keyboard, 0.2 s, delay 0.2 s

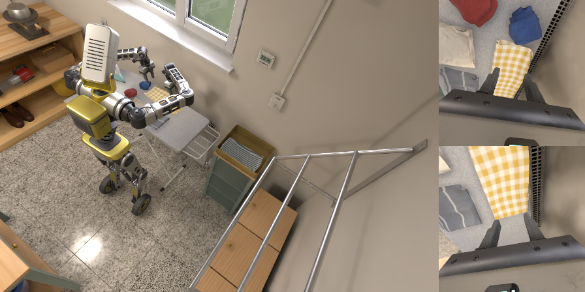R -117 1174 1276, 14 99 2, 52 -9 85, 50. L -301 1173 1386, 18 98 -1, 52 -8 85, 51. Base. Camera 2195, 14 80 58, 98 -18 0

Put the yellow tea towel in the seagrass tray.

R> d13 f26 w12 k2 j1 x2 L> d15 f27 w14 k2 j1 x3
